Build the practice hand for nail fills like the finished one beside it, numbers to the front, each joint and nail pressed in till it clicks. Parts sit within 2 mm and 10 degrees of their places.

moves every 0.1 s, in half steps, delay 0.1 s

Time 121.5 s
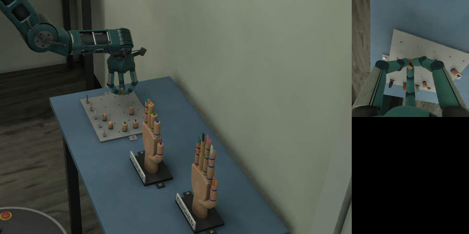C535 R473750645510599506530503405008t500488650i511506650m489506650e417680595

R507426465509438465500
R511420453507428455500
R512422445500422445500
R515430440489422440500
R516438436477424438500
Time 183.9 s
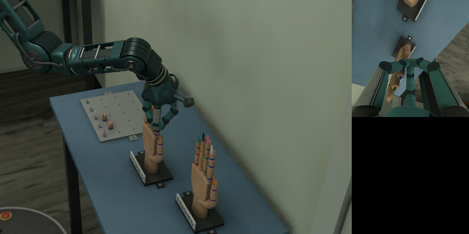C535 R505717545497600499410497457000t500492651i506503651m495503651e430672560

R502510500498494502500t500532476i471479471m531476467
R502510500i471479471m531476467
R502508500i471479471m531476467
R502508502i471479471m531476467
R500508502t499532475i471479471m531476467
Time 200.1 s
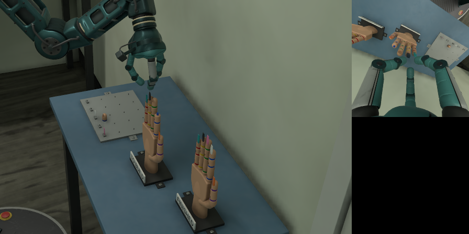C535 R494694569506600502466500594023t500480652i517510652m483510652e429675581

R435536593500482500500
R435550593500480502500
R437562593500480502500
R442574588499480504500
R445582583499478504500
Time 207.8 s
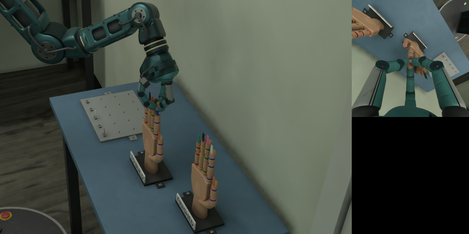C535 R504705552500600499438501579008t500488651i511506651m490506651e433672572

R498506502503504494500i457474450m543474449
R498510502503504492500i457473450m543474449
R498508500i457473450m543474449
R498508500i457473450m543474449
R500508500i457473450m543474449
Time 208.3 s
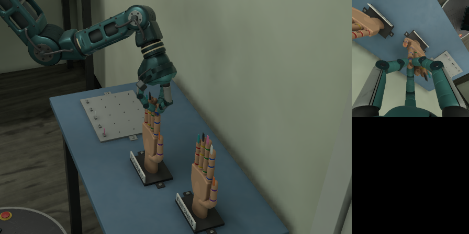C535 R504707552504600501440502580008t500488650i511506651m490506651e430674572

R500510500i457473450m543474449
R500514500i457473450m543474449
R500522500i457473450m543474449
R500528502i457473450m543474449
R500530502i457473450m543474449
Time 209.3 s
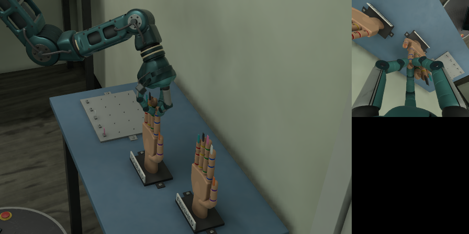C535 R504709552504600501440502580008t500488650i511506651m490506651e430675572

hold
hold
R500504500t500522487i472484479m527484479
R500502500t500501500i499500500m501500500
R500500500t500499500i501500500m499500500
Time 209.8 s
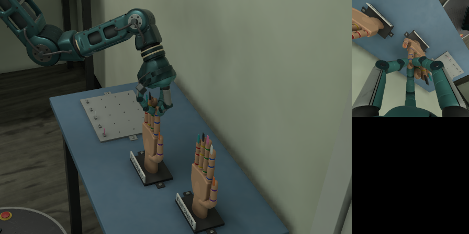C535 R504708552504600501440502580011t500486651i512507652m488507652e430674572

R500498500t500499500
R500490500t500499499i501500499m499500499
R500478502t500498499i501501499m499501499
R497464504500498500500t500497499i502501499m498501499
R493456509i503502500m497501500
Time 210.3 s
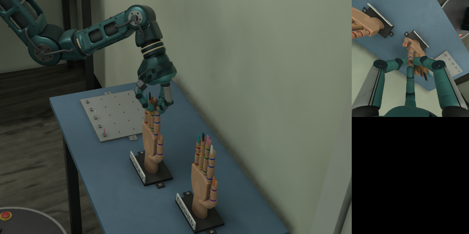C535 R504704553504600501440502580015t500483650i514508651m487508651e431674572

R481456521500496502500t500498501i503502501m497502501
R466460537500496502500m497502501
R449478555500494502500t500498501i502501501
R436498571500492502500t500498501i502501501m498501501
R427522582500490502500t500498501
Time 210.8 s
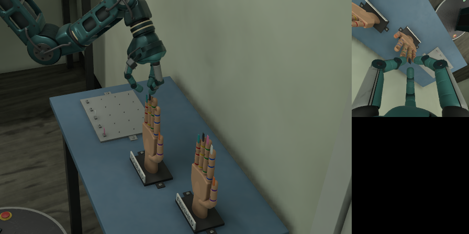C535 R491697567503600500435502576023t500480652i517510652m483510652e426677578

R422542585500488502500
R422562585500488502500
R427576580502488502500
R434588571501488504500
R444598564499488504500m499500500
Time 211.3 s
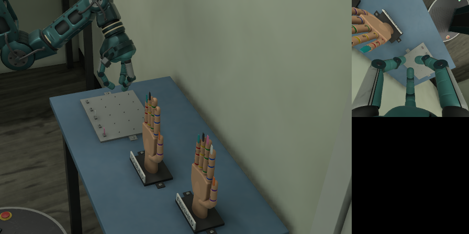C535 R472714587502600500427501569024t500479652i518510652m482510652e402686583

R453606554500488502500
R463606541502488500500
R474598526502492500500
R483584516500494500500
R493568509500496500500
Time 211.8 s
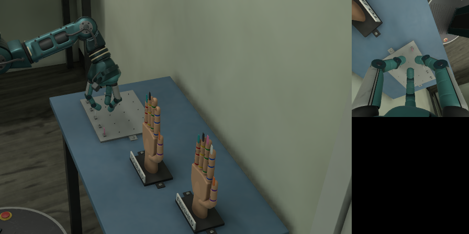C535 R463743597500600499421501561025t500479652i518510652m482511652e389688580

R497556506502496500500
R500544502
R500536500
R500522500
R500510500
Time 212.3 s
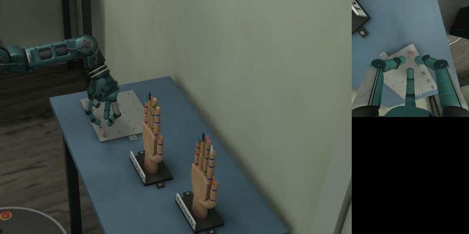C535 R463753598500600500420500561025t500479652i518510652m482511652e389688580

R500504500
hold
hold
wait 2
R500510498
R500522498
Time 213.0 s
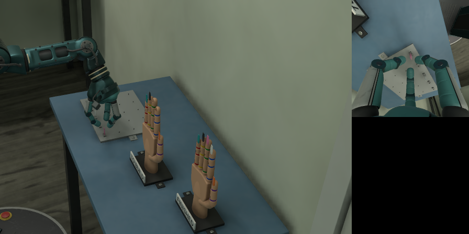C535 R463754598500600500420500560025t500479652i518510652m482511652e389688580

R500526498
R500524498
R500516500
R502508500498500500500
hold
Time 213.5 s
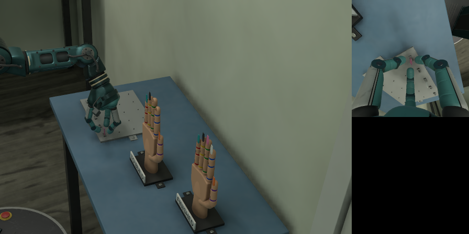C535 R463759597500600500420500561025t500479652i518510652m482511652e390688581

R500502500
hold
hold
hold
Rt500505500i496498500m504497500
R498500500
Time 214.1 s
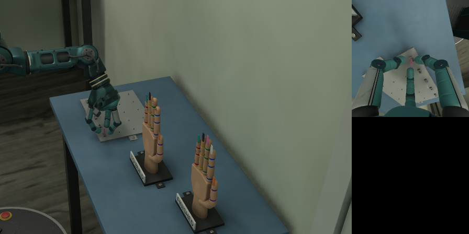C535 R463759597500600499420500560024t500480652i518510652m482510653e390688581

Rt500505500i496498500
Rt500505500i496498500m505497500
Rt500505500i496498500
Rt500505500i496498500m505497500
Rt500505500i496497500m505497500
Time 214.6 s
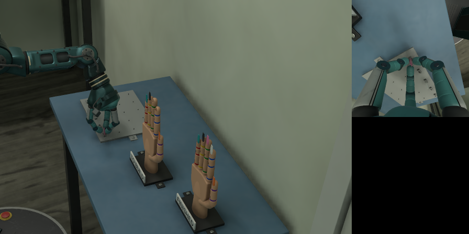C535 R463759597500600499420500560009t500488652i512507653m489507653e390688581

Rt500505500i496497500m505497500
Rt500505500i495497500m505497500
Rt500501499i498499499m502499499
Rt500517489i478487484m522487483
Rt500531475i462478461m538478460
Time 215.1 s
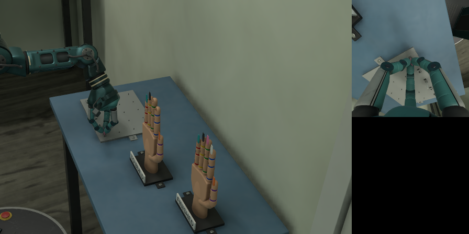C535 R463759597500600499420500560000t500492652i508505653m493504652e390688581

Rt500539464i456474443m544475443
Rt500534471i459476453m540477453
Rt500529478i464479463m535480463
Rt500527480i465480466m534481466
hold
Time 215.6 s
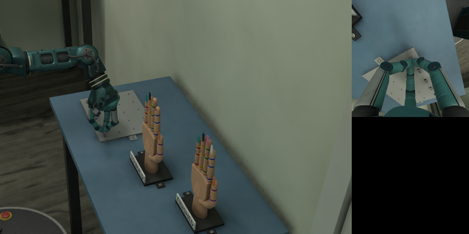C535 R463759597500600499420500560000t500494651i507504651m495503651e390688581

hold
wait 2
R498494500
R498484500
R500472500
R502462500
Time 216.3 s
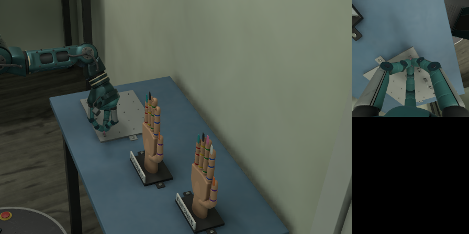C535 R463756597500600500420500560000t500494651i507504651m495503651e389688580

R502450498
R505438495
R512424488
R521408479502500502500t500530476i461478459m537479459
R531396470t500534472i459476452m540477452
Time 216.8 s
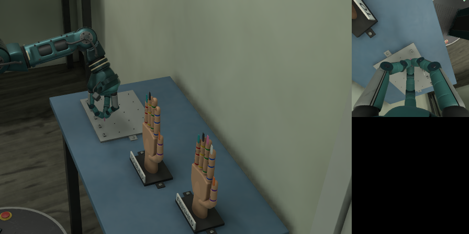C535 R465737595500600500420500561000t500494651i507504651m495503651e391688580

R538392461t500536467i457475445m542476445
R546392452t500536468
R553398445
R560404438500500502500
R565410433t500534470i458476449m541476449
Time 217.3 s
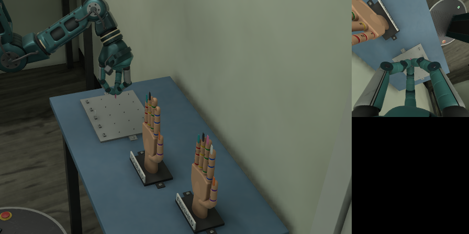C535 R477711583499600501420499560000t500495650i507504651m495503651e409684582

R563424433t500530476i461478458m537478458
R558438438t500526481i465480466m534481466
R553452443
R546466450
R541480460
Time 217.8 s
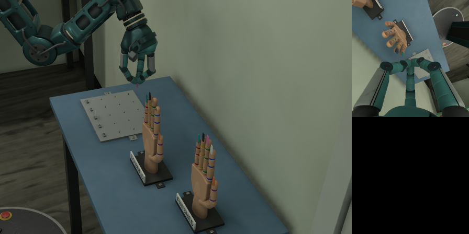C535 R494692565498600501420498560000t500494651i507504651m495503651e429675576

R536490465
R529502470500500500500
R519514479
R512518488
R505514495
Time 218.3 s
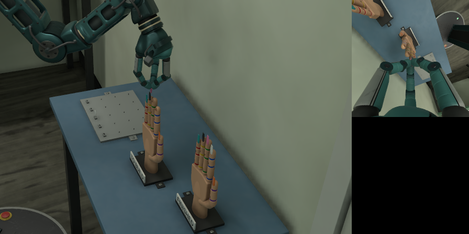C535 R501693558498600501420498560000t500494651i507504651m495503651e433672573

hold
R500502500
R500502500
hold
hold
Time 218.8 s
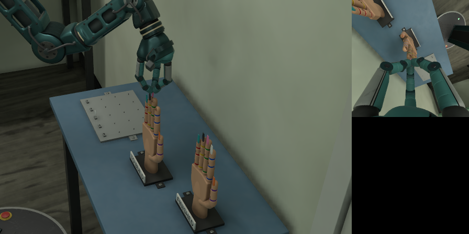C535 R501695557498600501420498560000t500494651i507504651m495503651e433672573

hold
R500504500500506500500
R500508498502512500500
R500510498502510500500
R500510498i464480465
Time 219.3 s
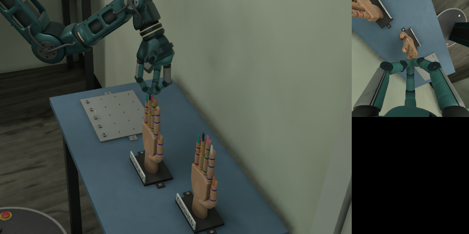C535 R501696557498600502424498565000t500494651i507504651m495503651e433672573

R502510500
R502510500
R500508500
R500506500
R500506500
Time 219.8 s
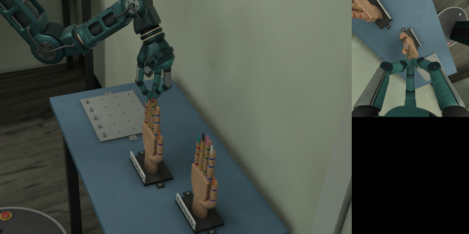C535 R502698557498600502424498565000t500494651i507504651m495503651e432673573

R500506500
R500504500
R500502500
hold
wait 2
R500504500
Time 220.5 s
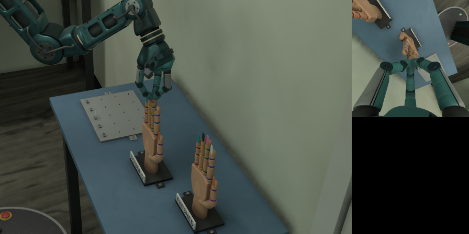C535 R502700557498600502424498565000t500494651i507504651m495503651e432673573

R502510500
R500516500
R500522502t500530477i461478458m537479459
R500522500t500534471i458477451m540477453
Rt500537466i456475444m542476446
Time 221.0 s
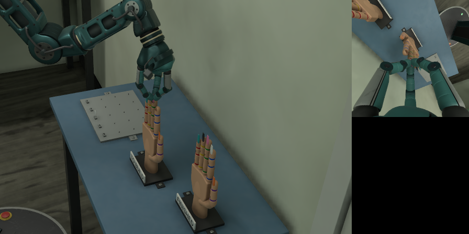C535 R502700557500600501424499565000t500494650i507504651m495503650e431673573

R500514500i457475446
R500506500m542476447
R500504500t500536467
hold
hold
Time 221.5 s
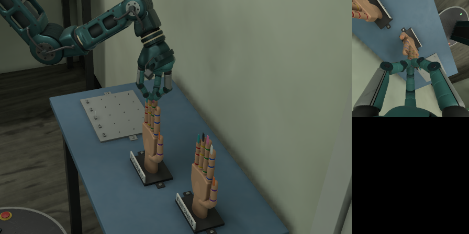C535 R502700557498600502424498565000t500495650i507504651m495503650e432673573

hold
hold
R500502500t500521486i473484478m526485478
R500498500t500500501i499500500m501500500
R500490500t500499500i501500500m499500500
R498480502t500499500i501500500m499500500
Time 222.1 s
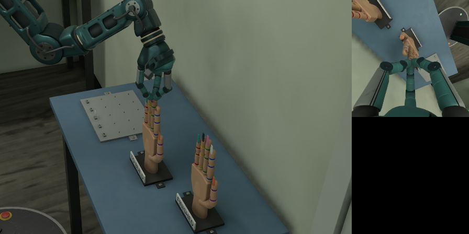C535 R502699557498600502424497565001t500492652i509505652m493504652e432673573

R493470507500496498500t500499499i500500499m499500499
R485468518500492498500t500498499i501501499m499500499
R475480533500490500500t500492500i506504500m493504500
R464494547500486502500t500491501m492505501
R455508558500482502500i506503501
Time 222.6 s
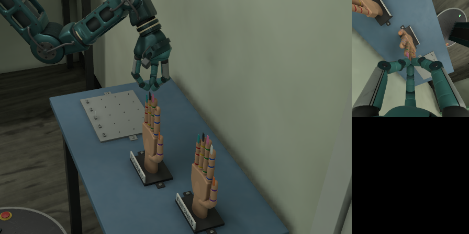C535 R496694564499600501419498559012t500485651i513508652m488507651e430675575

R449518567500478500500t500496501
R439530578500470500500
R432542585500464500500m499501500
R428552588500460500500t500499500
R429558590500458500500
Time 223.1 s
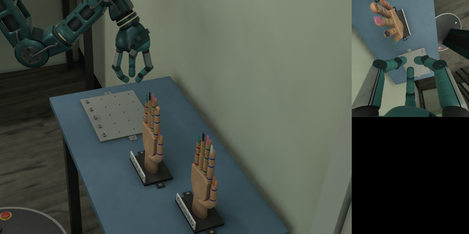C535 R481701583499600500407499536020t500481652i516509652m484509652e411684582

R432566589502456500500
R434572585502456500500
R437580581502456500500
R440584576502458498500
R447588567502462498500
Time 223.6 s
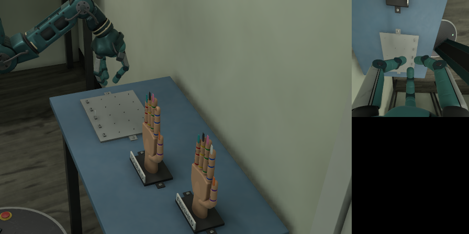C535 R463721606499600499400499495021t500481652i516509652m484509652e388688580

R457588556500466500500
R467584541502472500500
R477574529502478500500
R485562518502484500500
R492552513502488498500
